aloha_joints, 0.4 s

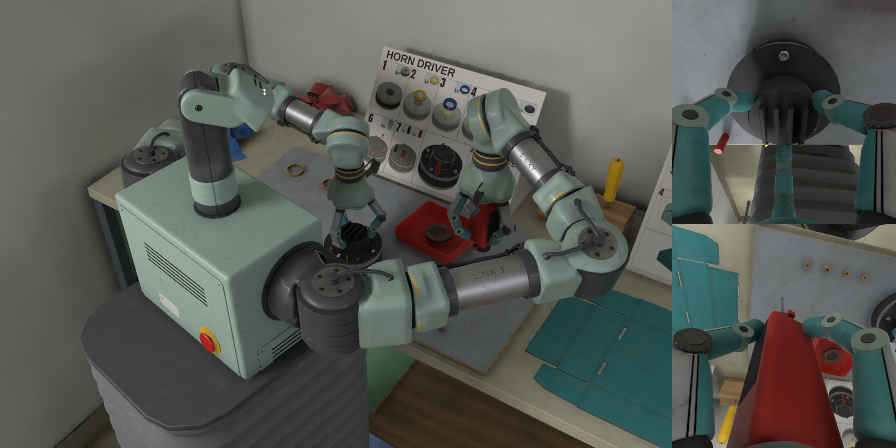R joints 90 38 -72 111 -133 136 123, 450 -171 1053, -1 0 -100, 17 98 0, 41, tips 0 -28 144, 26 13 145, -25 13 145. L joints 84 35 -95 118 -130 102 2, 420 132 892, 0 0 -100, 64 -77 0, 59, tips 0 36 146, 32 -19 146, -34 -20 146. Torso joints 372. Base. Camera -456 -784 1986, 51 57 -64, 71 -70 -5
[1.470, 0.616, -1.665, 2.065, -2.274, 1.777, 0.036, 0.42, 0.000, 0.036, 0.146, 0.032, -0.019, 0.146, -0.034, -0.020, 0.146, 1.578, 0.664, -1.258, 1.942, -2.330, 2.370, 2.155, 0.29, 0.000, -0.028, 0.144, 0.026, 0.013, 0.145, -0.025, 0.013, 0.145, 0.372, 0.000, 0.000, 0.000]

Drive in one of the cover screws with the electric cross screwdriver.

[1.466, 0.615, -1.668, 2.062, -2.278, 1.773, 0.036, 0.32, 0.000, 0.037, 0.146, 0.031, -0.019, 0.146, -0.033, -0.020, 0.146, 1.580, 0.663, -1.258, 1.941, -2.329, 2.371, 2.154, 0.18, 0.000, -0.004, 0.133, -0.008, -0.005, 0.124, 0.009, -0.004, 0.125, 0.372, 0.000, 0.000, 0.000]
